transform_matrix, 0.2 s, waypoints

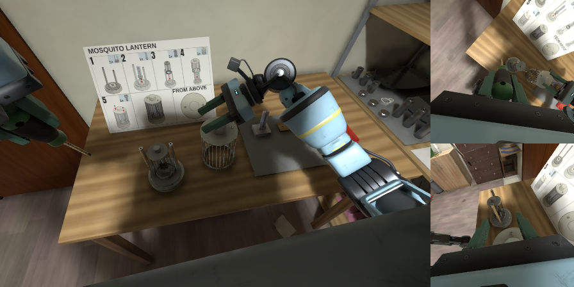R 539 -66 968, 1 86 -50, 100 -2 0, 58. L 403 190 1140, 35 4 -94, 45 -88 14, 32. Base. Head -12 52. Camera 172 -16 1338, 60 -13 -79, -21 -98 0
right matrix: 0.013 1.000 0.014 0.539 0.504 -0.019 0.864 -0.066 0.864 -0.005 -0.504 0.968; gripper: 0.058
left matrix: 0.819 0.455 0.351 0.403 0.473 -0.880 0.037 0.190 0.326 0.135 -0.936 1.140; gripper: 0.032
base: 0.000 0.000 0.000
head: -0.209 0.909

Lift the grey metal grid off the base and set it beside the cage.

right matrix: 0.019 1.000 0.009 0.532 0.634 -0.019 0.773 -0.037 0.773 -0.009 -0.635 0.968; gripper: 0.056
left matrix: 0.818 0.455 0.352 0.403 0.473 -0.880 0.037 0.190 0.326 0.136 -0.935 1.140; gripper: 0.000
